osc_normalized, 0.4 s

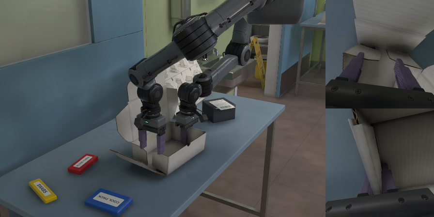R 300 59 869, 6 -4 -100, 55 84 0, 14. L 414 270 941, 0 1 -100, 86 -51 0, 67. Base. Camera 252 1482 1574, 9 -92 -37, -100 -9 -2

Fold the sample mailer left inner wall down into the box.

[0.022, -0.021, 0.012, -0.226, -0.337, 0.003, 0.74, 0.000, 0.000, 0.000, 0.000, 0.000, 0.000, -0.43, 0.000, 0.000, 0.000]
